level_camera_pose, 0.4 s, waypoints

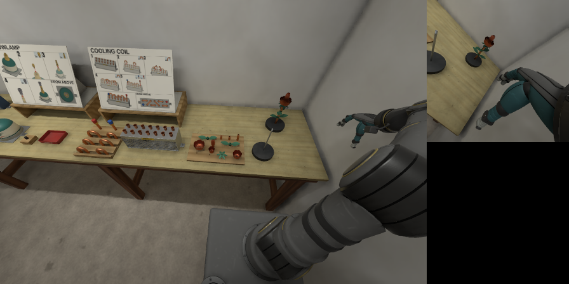R 474 423 362, 0 100 0, 8 0 100, 81, tips 13 -10 103, 20 89 104, 5 90 105. Camera 687, 0 79 61, 100 0 0
R619606340500600500508500600081t500500500i500500500m500500500

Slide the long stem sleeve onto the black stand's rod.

R614606343500600500506500600079t500505501i500493501m500495500
